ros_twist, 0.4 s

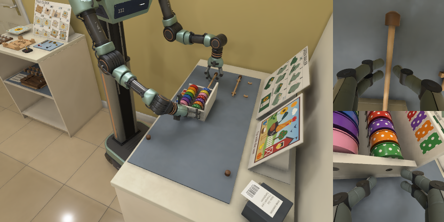R 571 -54 42, 27 74 -62, 86 10 49, 41, tips 0 -29 146, 12 29 147, -12 29 147. L 477 284 59, 0 0 -100, 96 30 0, 15, tips 0 16 145, 12 -16 147, -12 -16 146. Base. Camera 1008 -758 782, -50 57 -66, 75 66 0

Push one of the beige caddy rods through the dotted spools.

right_twist: {linear: {x: 0.000, y: -0.001, z: 0.000}, angular: {x: 0.00, y: 0.00, z: 0.00}}
right_gripper: {position: 0.043}
right_thumb: {thumb_x: 0.000, thumb_y: 0.000, thumb_z: 0.000}
right_index: {index_x: 0.000, index_y: -0.004, index_z: -0.001}
right_middle: {middle_x: 0.000, middle_y: 0.000, middle_z: 0.000}
left_twist: {linear: {x: -0.013, y: 0.093, z: 0.063}, angular: {x: -0.01, y: 0.00, z: -0.01}}
left_gripper: {position: 0.015}
left_thumb: {thumb_x: 0.000, thumb_y: 0.000, thumb_z: 0.000}
left_index: {index_x: 0.000, index_y: 0.000, index_z: 0.000}
left_middle: {middle_x: 0.000, middle_y: 0.000, middle_z: 0.000}
cmd_vel: {linear: {x: 0.000, y: 0.000}, angular: {z: 0.000}}
